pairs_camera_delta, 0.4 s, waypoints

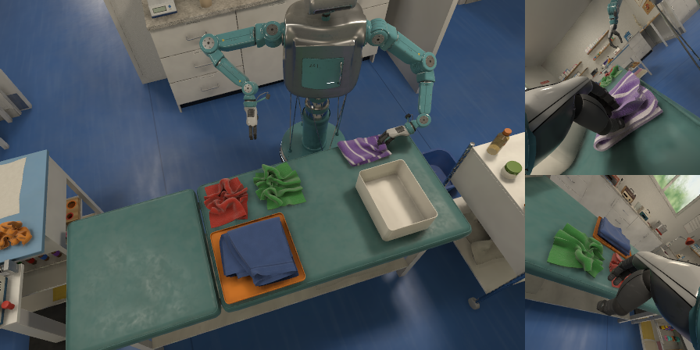R -40 -212 1799, 6 63 78, -7 78 -62, 46, tips 15 16 125, 21 77 126, 4 77 126. L 627 -163 1869, -38 61 70, 88 0 47, 19, tips 15 -29 125, 22 -64 126, 4 -64 125. Base. Camera 2253, -7 -54 -84

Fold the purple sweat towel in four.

R: position x=+0 y=+0 z=+0 grip=+1 thumb thumb_x=+0 thumb_y=+0 thumb_z=+0 index index_x=+0 index_y=+0 index_z=+0 middle middle_x=+0 middle_y=+0 middle_z=+0 | L: position x=+13 y=-4 z=+1 rotation rx=+2.7 ry=+7.8 rz=-5.3 grip=+11 thumb thumb_x=+0 thumb_y=+6 thumb_z=+0 index index_x=-1 index_y=-7 index_z=+0 middle middle_x=+0 middle_y=-7 middle_z=+0 | base forward=+0 left=+0 turn_left=+0.0
